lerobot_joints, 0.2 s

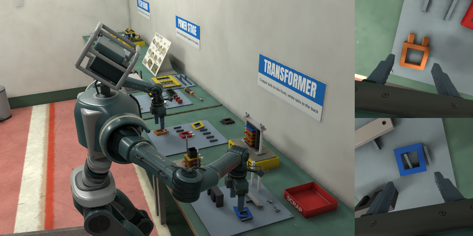R joints 75 71 -85 106 -97 82 -136, 420 -364 877, 0 0 -100, -16 -99 0, 76. L joints 89 86 -105 113 -97 75 34, 357 415 861, 0 0 -100, 10 -100 0, 71. Torso joints 379. Base. Camera -149 -1358 1776, 29 85 -43, 94 -34 -4
{"right_j1.pos": 75.5, "right_j2.pos": 71.5, "right_j3.pos": -85.2, "right_j4.pos": 105.7, "right_j5.pos": -96.8, "right_j6.pos": 82.5, "right_j7.pos": -136.2, "right_grip.pos": 69, "left_j1.pos": 89.0, "left_j2.pos": 85.6, "left_j3.pos": -105.2, "left_j4.pos": 113.4, "left_j5.pos": -96.9, "left_j6.pos": 75.1, "left_j7.pos": 34.3, "left_grip.pos": 64, "t1.pos": 378.6, "forward.pos": 0.0, "left.pos": 0.0, "turn_left.pos": 0.0}

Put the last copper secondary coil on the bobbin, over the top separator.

{"right_j1.pos": 75.5, "right_j2.pos": 71.5, "right_j3.pos": -85.2, "right_j4.pos": 105.7, "right_j5.pos": -96.8, "right_j6.pos": 82.5, "right_j7.pos": -136.2, "right_grip.pos": 69, "left_j1.pos": 86.8, "left_j2.pos": 84.6, "left_j3.pos": -106.3, "left_j4.pos": 112.4, "left_j5.pos": -98.2, "left_j6.pos": 72.2, "left_j7.pos": 34.6, "left_grip.pos": 64, "t1.pos": 378.5, "forward.pos": -0.1, "left.pos": 0.0, "turn_left.pos": 0.0}
